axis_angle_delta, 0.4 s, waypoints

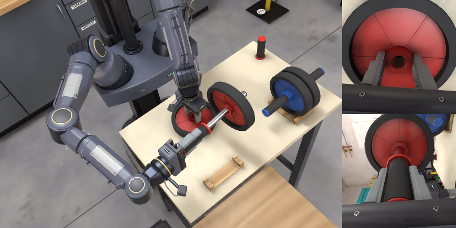R 600 -84 228, -18 98 0, 0 0 -100, 30. L 411 12 35, 0 0 -100, -98 -18 0, 39. Camera 1050 -310 1037, -56 21 -80, 53 83 -15

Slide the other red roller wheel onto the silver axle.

right position: 0.0 0.0 0.1; rotation: 0.99 0.17 0.00 0.8; gripper: 0.0
left position: 0.0 0.0 1.3; rotation: -0.53 -0.83 0.16 0.1; gripper: 2.9
